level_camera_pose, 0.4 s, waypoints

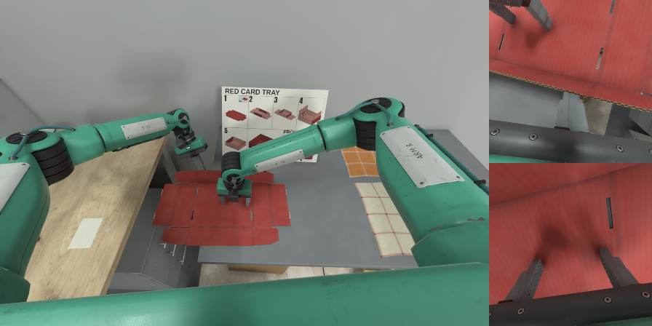R -33 651 348, 0 100 0, 100 0 -7, 80. L -168 612 472, 34 85 -40, -94 34 -8, 0. Base. Head -4 50. Camera 1526, 0 77 64, 100 0 0
R492663337500600500600500493080 L458653368534585460406534492000 B500500500 E500500

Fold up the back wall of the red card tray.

R492664337500600500600500493080 L458653363534585459406534492000
